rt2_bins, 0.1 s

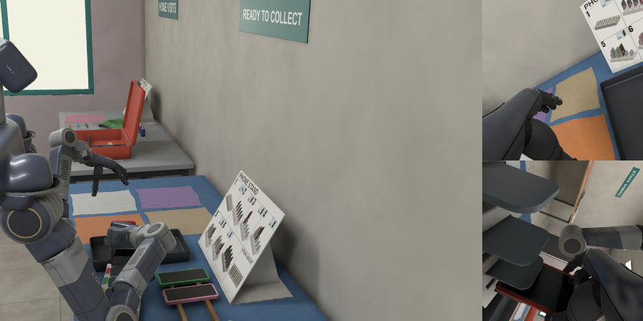R 360 151 141, 33 87 -36, -93 36 1, 45, tips 15 7 125, 14 88 125, 6 45 63, -10 43 56, -22 42 51. L 399 450 202, 17 3 -99, -97 -17 -17, 96, tips 15 12 123, 21 -106 124, 4 -106 125, -13 -107 122, -28 -104 102. Base. Camera -23 -1289 820, 45 85 -28, 89 -46 4

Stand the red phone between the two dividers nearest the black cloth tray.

0 128 128 126 129 127 128 176 128 128 128 128 128 128 128 128 128 128 128 128 128 128 128 128 128 128 128 128 128 0 128 128 128 128 128 128 128 128 128 128 128 128 128 128 128 128 128 128
